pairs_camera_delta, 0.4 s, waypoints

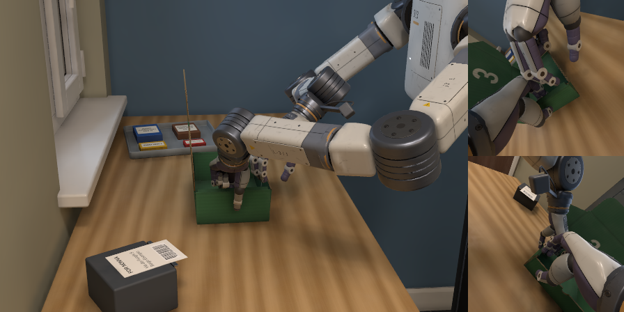R 85 40 1278, -17 95 26, -88 -3 -47, 40, tips 15 19 125, 23 74 125, 6 75 125, -10 40 66, -21 39 60. L 5 100 1273, -3 93 36, 10 36 -93, 4, tips 16 -37 121, 22 -56 123, 6 -56 122, -10 -43 54, -22 -42 50. Base. Camera 579, 0 -94 -35

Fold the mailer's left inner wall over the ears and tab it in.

R: position x=-7 y=+6 z=+0 rotation rx=+0.1 ry=+0.3 rz=-0.3 thumb thumb_x=+0 thumb_y=+0 thumb_z=+0 index index_x=+0 index_y=+1 index_z=+1 middle middle_x=+0 middle_y=+0 middle_z=+0 little little_x=+0 little_y=+0 little_z=+0 | L: position x=+0 y=+20 z=+4 rotation rx=+0.1 ry=+0.1 rz=-1.8 grip=-4 thumb thumb_x=+3 thumb_y=-28 thumb_z=-14 index index_x=-1 index_y=+11 index_z=-5 middle middle_x=+0 middle_y=+8 middle_z=-5 ring ring_x=+0 ring_y=+0 ring_z=+2 little little_x=+0 little_y=+0 little_z=+0 | base forward=+0 left=+0 turn_left=+0.0
